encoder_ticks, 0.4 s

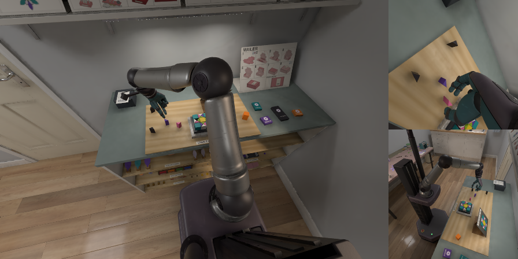R joints -10 40 32 76 -39 76 38, 522 205 949, -47 -34 -81, 87 -2 -50, 34, tips 15 22 124, 24 72 126, 6 71 125, -10 40 66, -21 39 59. Torso joints 612. Base. Head -12 54. Camera 14 140 1487, 57 -12 -81, -20 -98 0
1934,2499,2408,2909,1601,2917,2481,34,15,22,124,24,72,126,6,71,125,-10,40,66,-21,39,59,612,0,0,2048,1915,2667

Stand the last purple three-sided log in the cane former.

1990,2553,2467,2865,1682,2960,2068,34,15,23,124,24,72,125,6,71,125,-10,40,66,-21,40,59,612,0,0,2048,1914,2667
